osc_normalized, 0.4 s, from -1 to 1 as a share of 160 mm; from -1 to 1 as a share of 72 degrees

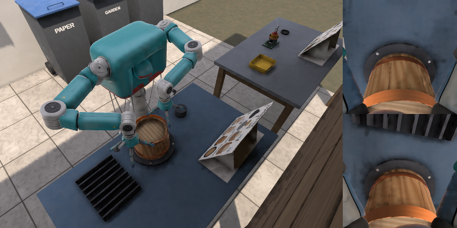R 383 -400 151, 0 -6 -100, -75 66 -4, 126, tips 0 -105 99, 104 0 100, 0 104 100, -105 0 100. L 363 -111 151, 0 5 -100, 65 76 4, 126, tips 0 105 99, 104 0 100, 0 -105 99, -105 0 99. Base. Camera 871 -709 1067, -40 51 -76, 78 62 1

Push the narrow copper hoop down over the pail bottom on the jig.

[-0.002, 0.001, -0.177, 0.000, 0.000, 0.000, -1.00, 0.000, 0.000, 0.000, 0.000, 0.000, 0.000, 0.000, 0.000, 0.000, 0.000, 0.000, 0.006, 0.005, 0.001, -0.174, 0.000, 0.000, 0.000, -1.00, 0.000, 0.000, 0.000, 0.000, 0.000, 0.000, 0.000, -0.001, -0.007, 0.000, 0.000, -0.006, 0.000, 0.000, 0.000]
